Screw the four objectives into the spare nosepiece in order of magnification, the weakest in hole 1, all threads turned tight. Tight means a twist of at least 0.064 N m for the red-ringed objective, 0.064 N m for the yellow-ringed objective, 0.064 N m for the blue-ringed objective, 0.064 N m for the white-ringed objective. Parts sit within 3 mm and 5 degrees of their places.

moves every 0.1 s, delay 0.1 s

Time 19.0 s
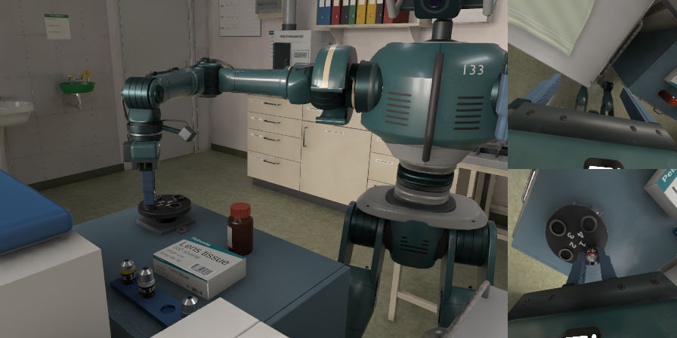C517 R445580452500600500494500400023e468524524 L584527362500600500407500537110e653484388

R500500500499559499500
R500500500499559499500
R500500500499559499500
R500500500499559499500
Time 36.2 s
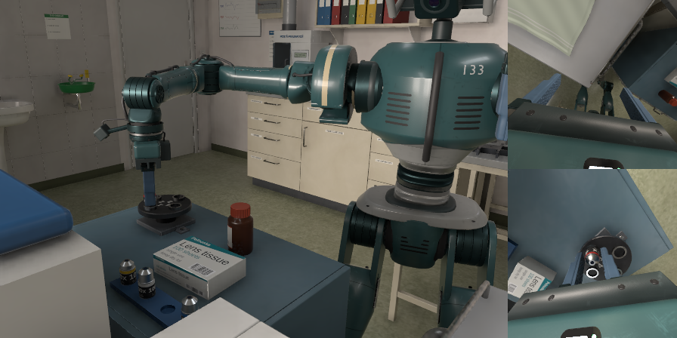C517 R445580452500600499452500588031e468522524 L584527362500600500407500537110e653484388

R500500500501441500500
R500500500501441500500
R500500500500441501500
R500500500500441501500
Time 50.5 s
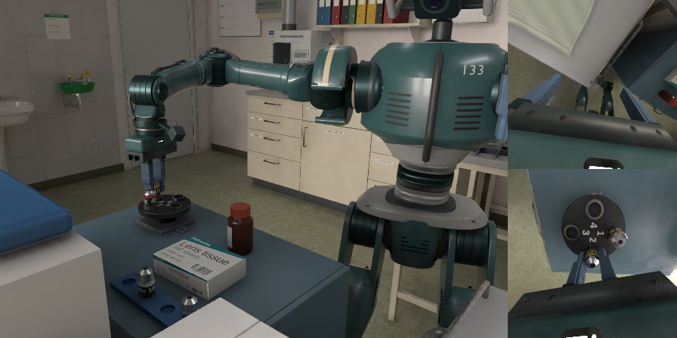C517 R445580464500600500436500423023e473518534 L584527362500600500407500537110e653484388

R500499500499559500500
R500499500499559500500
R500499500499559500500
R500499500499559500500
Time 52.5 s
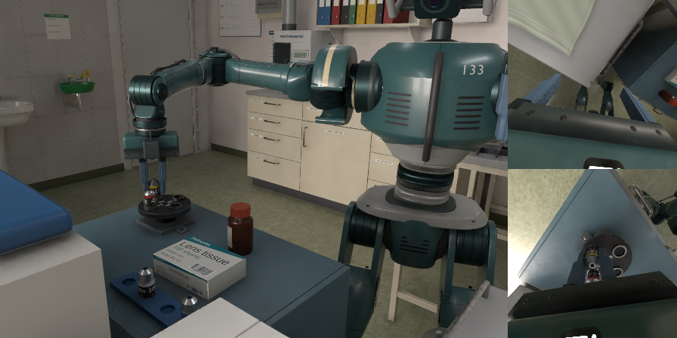C517 R445581464500600500597500523023e473517534 L584527362500600500407500537110e653484388

R500499500500491500508
R500499500500471501500
R500500500500451501500
R500501500500443500500
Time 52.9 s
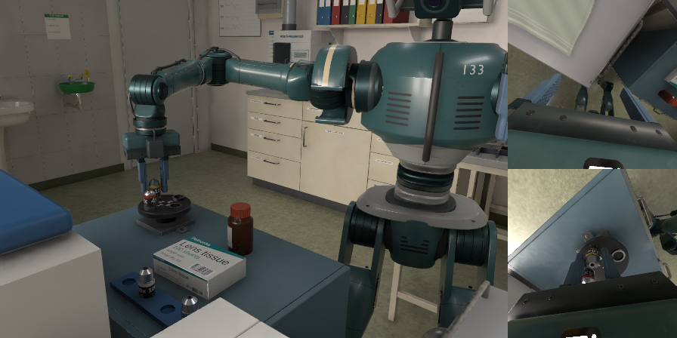C517 R445580464499600500579500561031e473517534 L584527362500600500407500537110e653484388

R501501500500441500500
R500500500500441500500
R500499500501441501500
R500500499501441501500
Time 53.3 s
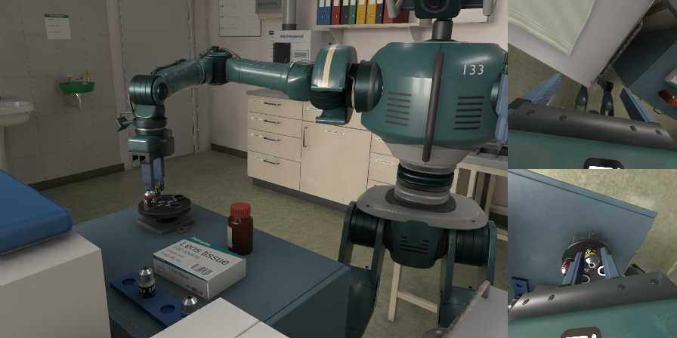C517 R445580464500600500503500600031e473517534 L584527362500600500407500537110e653484388

R500500500500441500500
R500500500500441500500
R500500500501441501500
R500500500501440501500
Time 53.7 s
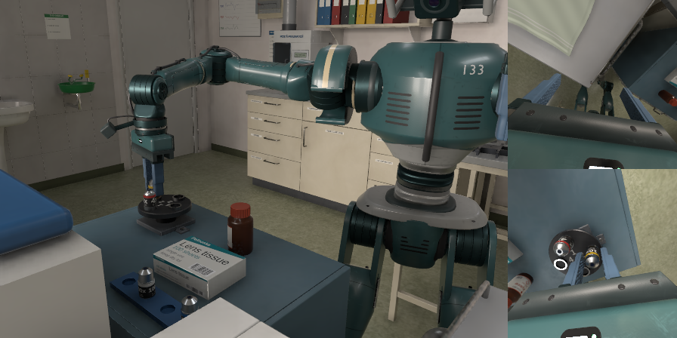C517 R445580464500600500424500565031e473517534 L584527362500600500407500537110e653484388

R500500500500440500500e500503501
R500500500500441500500
R500500500501441501500
R500500500501441501500
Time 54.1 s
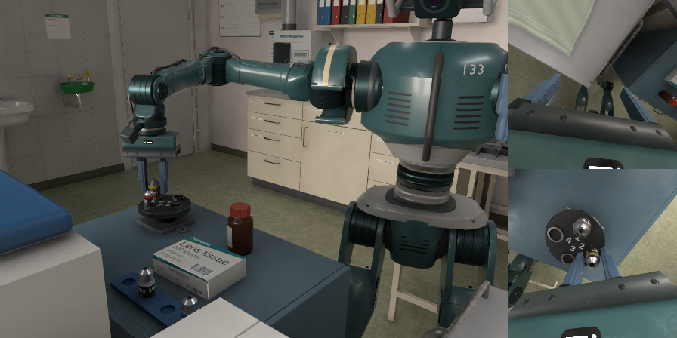C517 R445580464500600500402500480031e473517534 L584527362500600500407500537110e653484388

R500500500500441500500
R500500500500441500500
R500500500500441501500
R500500500501441501500
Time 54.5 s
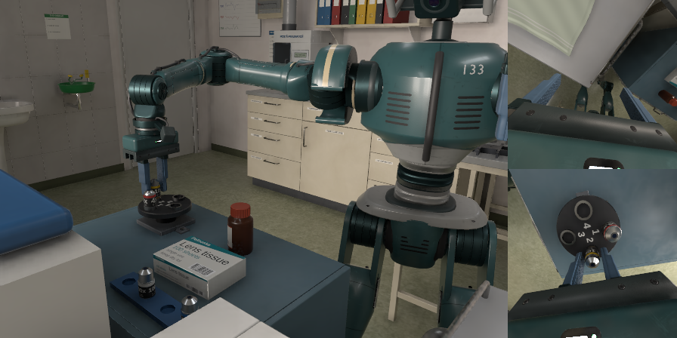C517 R445580464500600500454500411031e473517534 L584527362500600500407500537110e653484388

R500500500501441501500
R500500500500441500500e500503501
R500500500500445500500
R500500500500465501500
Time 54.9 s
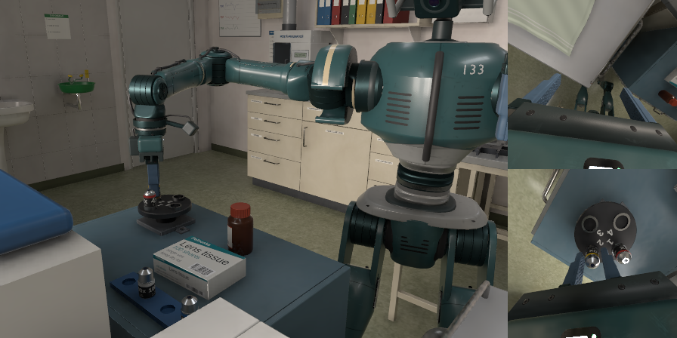C517 R445580464500600500539500408031e473518534 L584527362500600500407500537110e653484388

hold
R500500500500498500500
hold
hold
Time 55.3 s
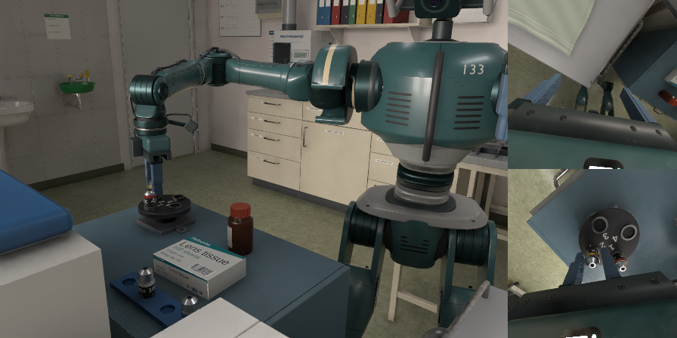C517 R445580464500600500549500413031e473518534 L584527362500600500407500537110e653484388

R500500500500503500489
R500500500500510500500
R500500500500529500500
R500500500500548499495
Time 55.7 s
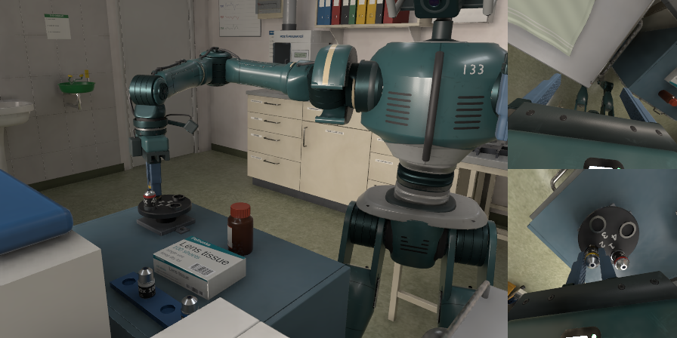C517 R445580464500600500529500404023e473517534 L584527362500600500407500537110e653484388

R500500500499557499500
R500500500499559500500
R500500500499560500500
R500500500499559499500
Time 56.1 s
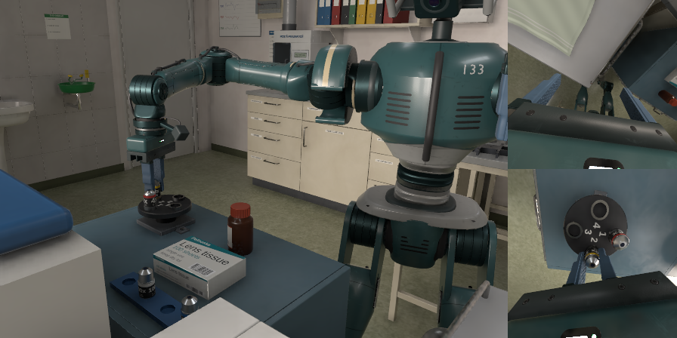C517 R445580464500600500445500416023e473517534 L584527362500600500407500537110e653484388

R500500500499559499500e500503501
R500500500499559500500
R500500500499559500500
R500500500499560500500
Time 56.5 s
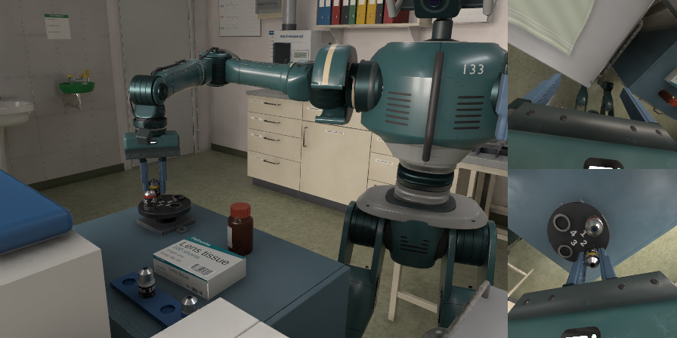C517 R445580464500600500400500490023e473517534 L584527362500600500407500537110e653484388

R500500500499560499500
R500500500499559499500
R500500500500559499500
R500500500500559499500
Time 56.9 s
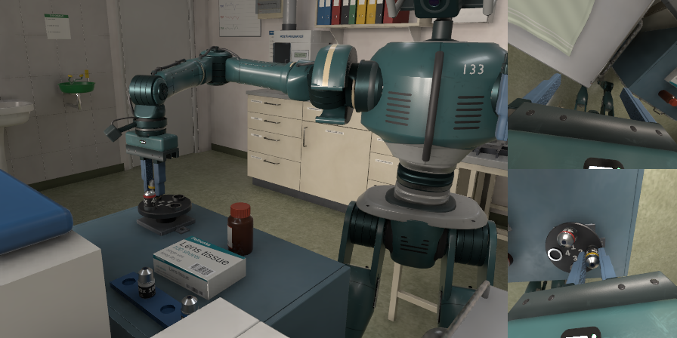C517 R445580464500600500431500572023e473517534 L584527362500600500407500537110e653484388

R500500500499559500500
R500500500499559500500
R500500500499559499500e500501500
R500500500499559499500
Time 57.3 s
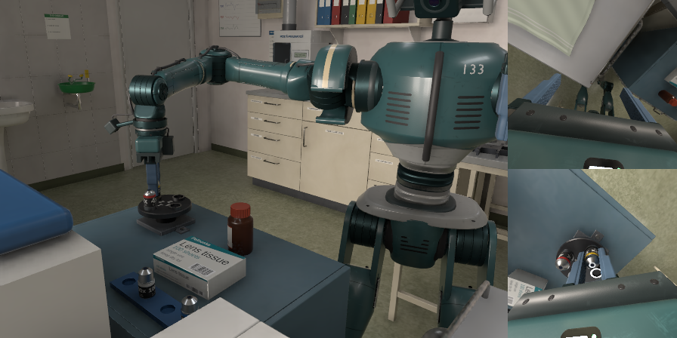C517 R445580464500600501513499599023e473517533 L584527362500600500407500537110e653484388

R500499500499560500500
R500499500499560500500
R500499500499559500500
R500499500499555500500e500501500
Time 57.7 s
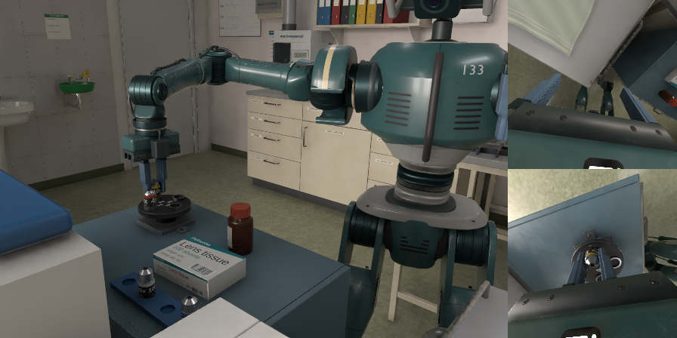C517 R445581464500600501586500551023e473516533 L584527362500600500407500537110e653484388

R500499500499534500500
R500499500499512500500
hold
hold
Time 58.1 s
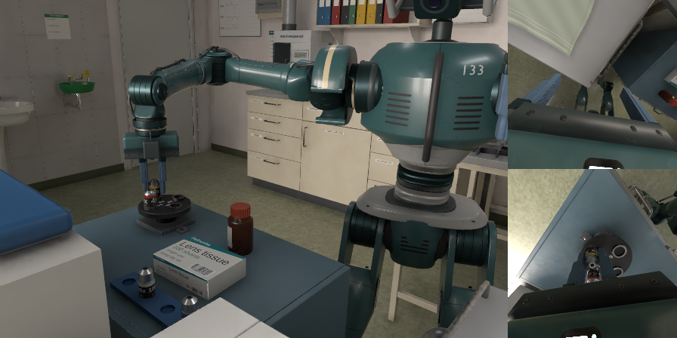C517 R445581464500600500597500523023e473517534 L584527362500600500407500537110e653484388

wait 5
R500498500500497500510
R500498500500491500508
R501499500500471501500
R501500500500452501500
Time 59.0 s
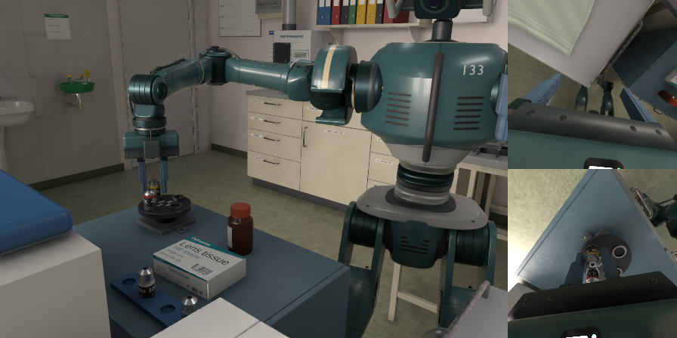C517 R445580464500600500594500534031e473517534 L584527362500600500407500537110e653484388

R500500500500443500500
R500500500500441500500
R500501500501441500500
R500501500501441501500
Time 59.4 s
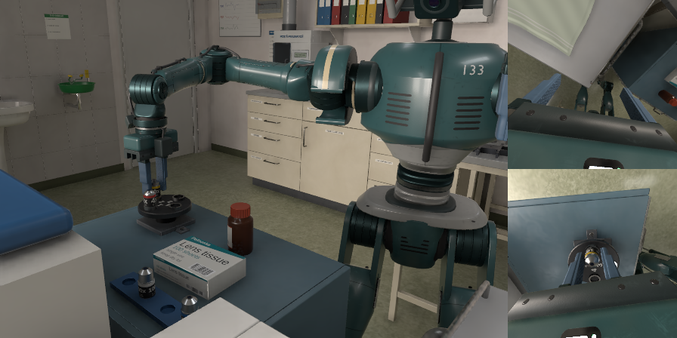C517 R445580464500600500536500593031e473516534 L584527362500600500407500537110e653484388

R500500500500441501500e500504501
R500500500500440500500
R500500500501440500500
R500500500501441501500
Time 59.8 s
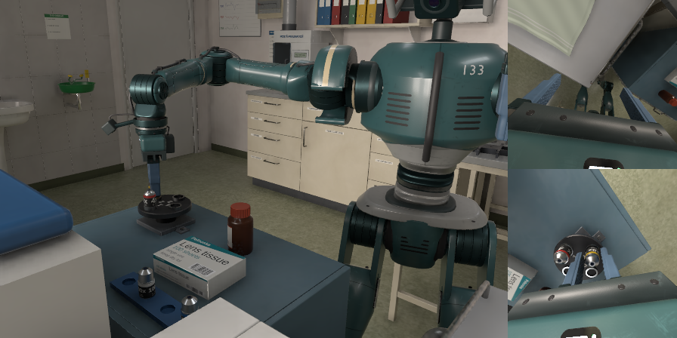C517 R445580464500600500449500586031e473517534 L584527362500600500407500537110e653484388

R500500500500441501500
R500500500501441500500
R500500500501441500500
R500500500500441501500
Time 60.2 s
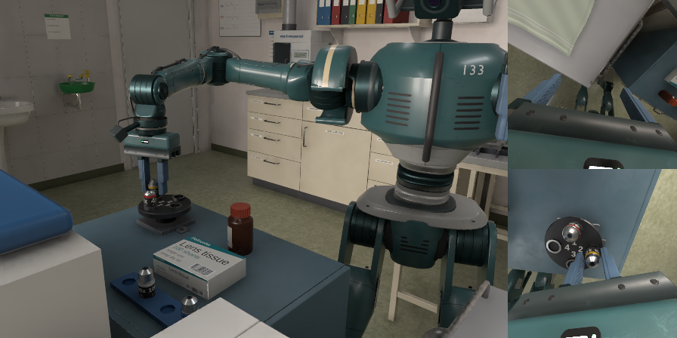C517 R445580464500600500401500514031e473517534 L584527362500600500407500537110e653484388

R500500500500441501500
R500500500501441501500
R500500500501441500500
R500500500500441500500
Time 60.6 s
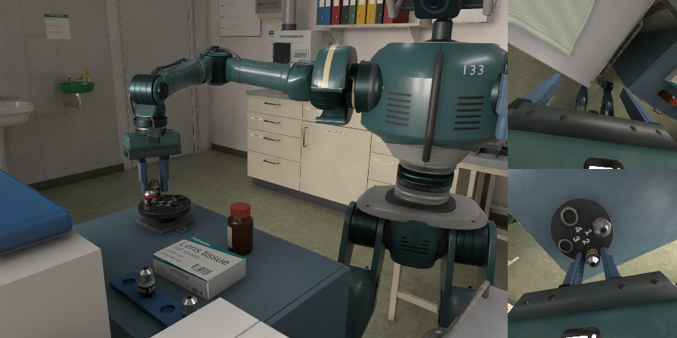C517 R445580464500600500428500431031e473517534 L584527362500600500407500537110e653484388

R500500500500441500500e500503501
R500500500500440501500
R500500500500440501500
R500500500501445501500
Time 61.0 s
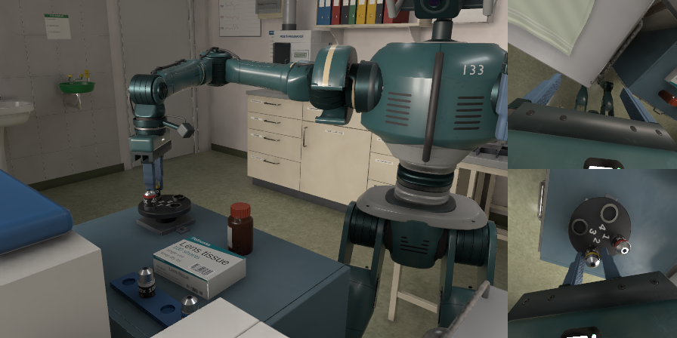C517 R445580464500600500509500400031e473517534 L584527362500600500407500537110e653484388

R500500500501466500500
R500500500500488500500
hold
hold
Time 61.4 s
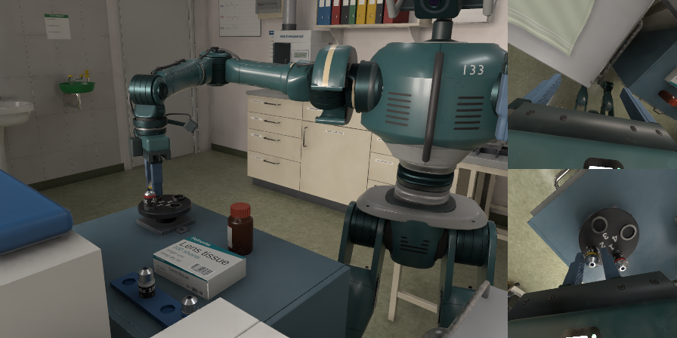C517 R445580464500600500549500413031e473517534 L584527362500600500407500537110e653484388

hold
hold
R500501500
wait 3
R500500500500503500489
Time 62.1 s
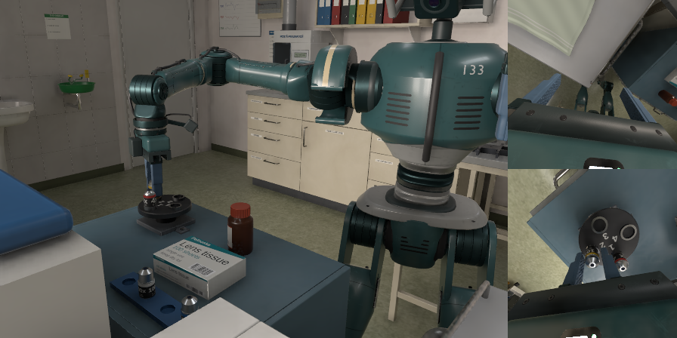C517 R445580464500600500549500413031e473517534 L584527362500600500407500537110e653484388

R500500500500509500500
R500500500500528500500
R500500500500548499500
R500500500499557499495
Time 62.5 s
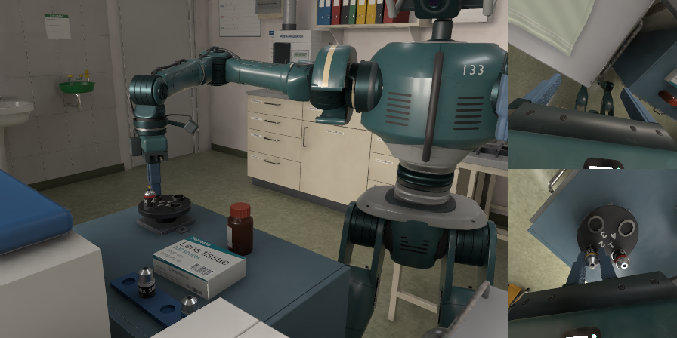C517 R445580464500600500520500402023e473517534 L584527362500600500407500537110e653484388

R500500500499559500500
R500500500500560500500e500502501
R500500500499560499500
R500500500499559499500
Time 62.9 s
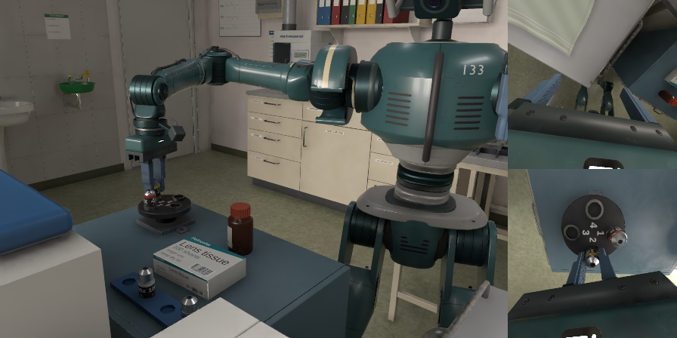C517 R445580464500600500436500423023e473517534 L584527362500600500407500537110e653484388

R500500500500559500500
R500500500500559500500
R500500500499559499500
R500500500499559499500
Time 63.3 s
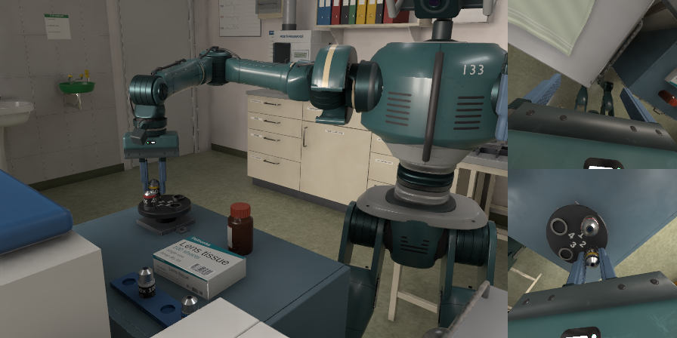C517 R445580464500600500400500502023e473517534 L584527362500600500407500537110e653484388

R500500500499559500500e500503501
R500500500499560500500
R500500500499560499500
R500500500499559499500
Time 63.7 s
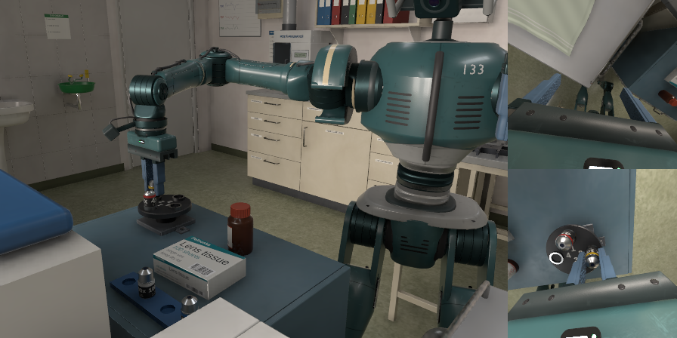C517 R445580464499600500439499580023e473517534 L584527362500600500407500537110e653484388

R500500500499559499500
R500500500499559499500
R500500500499559499500
R500500500499559500500
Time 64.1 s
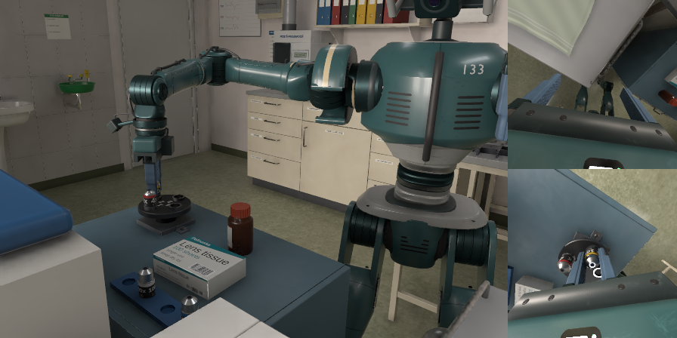C517 R445580464500600500524500597023e473517534 L584527362500600500407500537110e653484388

R500500500499559500500
R500500500499559500500
R500500500499555500500e500502500
R500499500499535500500
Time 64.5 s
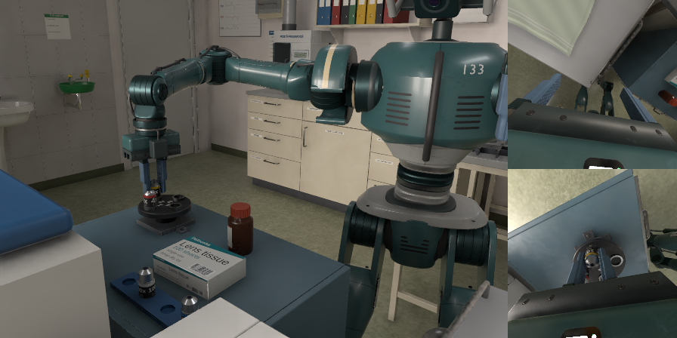C517 R445581464500600501591500542023e473517534 L584527362500600500407500537110e653484388

hold
R500499500499502500500
hold
R500499500500500500510
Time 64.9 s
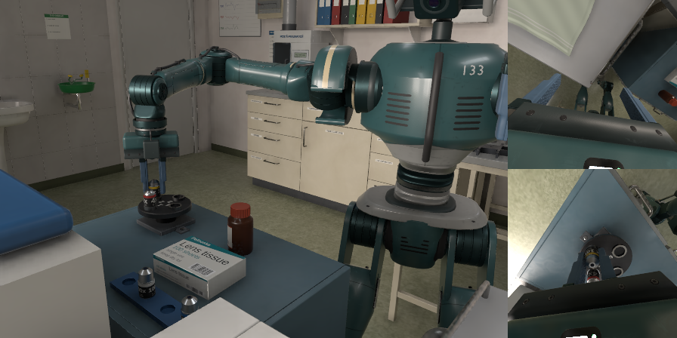C517 R445581464500600500597500523023e473517534 L584527362500600500407500537110e653484388

R500499500500497500508
R500500500500491500500
R500500500500471500500
R500500500500451501500
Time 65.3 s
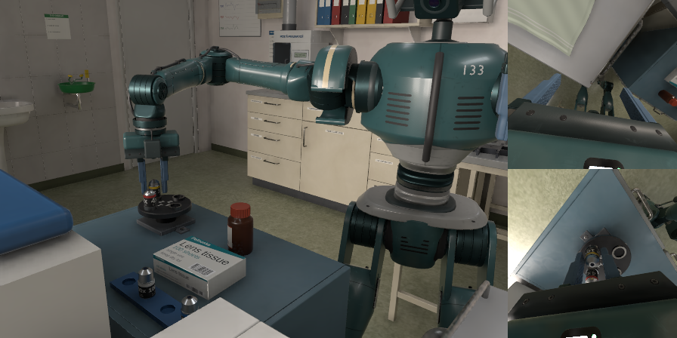C517 R445580464500600500590500543031e473517534 L584527362500600500407500537110e653484388

R500500500500443501500
R500500500501441500500
R500500500501441500500
R500500499500441500500
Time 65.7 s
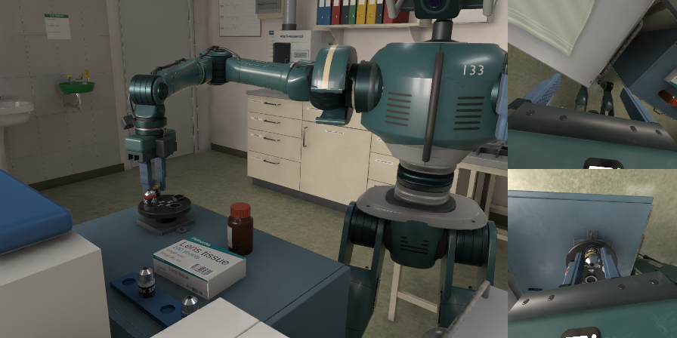C517 R445580464500600500525500597031e473517534 L584527362500600500407500537110e653484388

R500500500500441500500
R500500500500441501500
R500500500500441501500e500503501
R500500500501441501500
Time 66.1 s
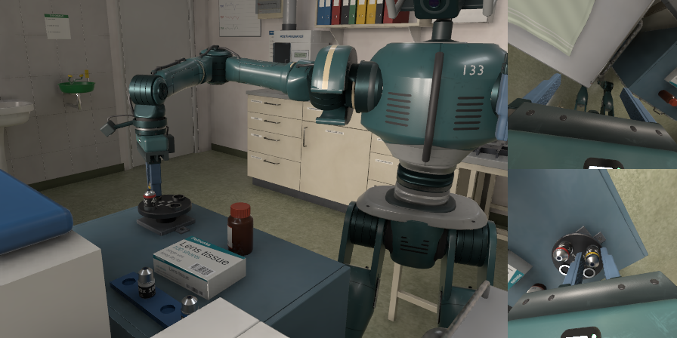C517 R445580464500600500440500580031e473517534 L584527362500600500407500537110e653484388

R500500500501440500500
R501501500501440500500
R500500500500441501500
R500500500500441501500
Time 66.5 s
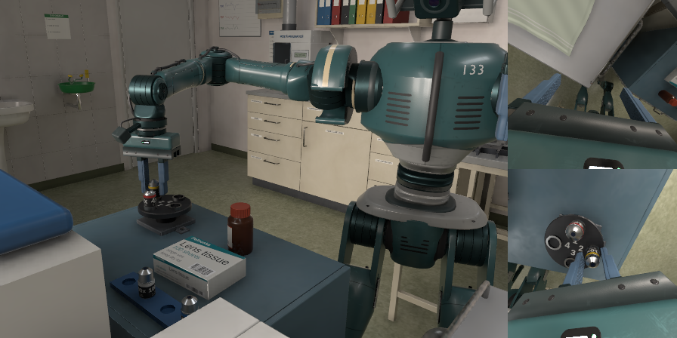C517 R445580464500600500400500502031e473517534 L584527362500600500407500537110e653484388

R500500500501441500500
R500500500501441500500
R500500500500441501500
R500500500500441501500e500503501
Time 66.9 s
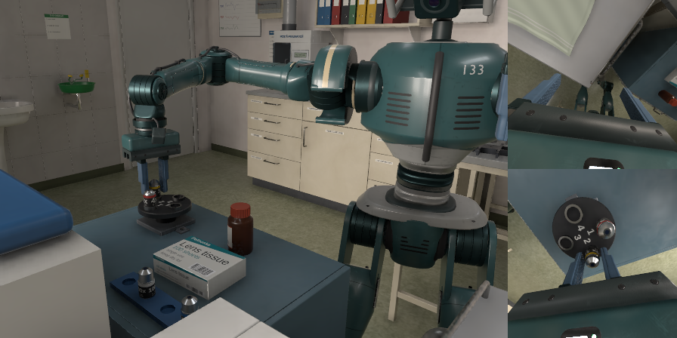C517 R445580464500600500436500423031e473517534 L584527362500600500407500537110e653484388

R500500500500441501500
R500500500500441500500
R500500500501441500500
R500500500501445501500
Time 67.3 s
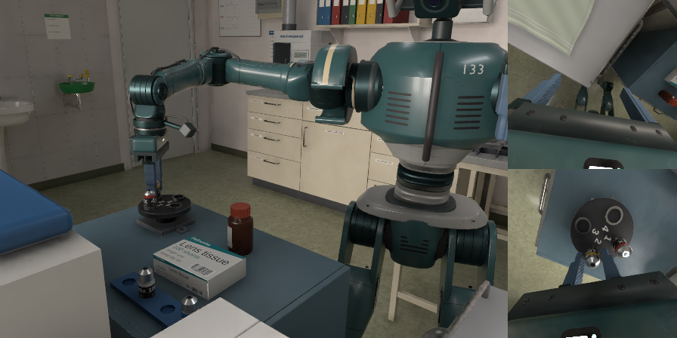C517 R445580464500600500520500402031e473518534 L584527362500600500407500537110e653484388

R500500500500465501500
hold
R500500500500498500500
hold
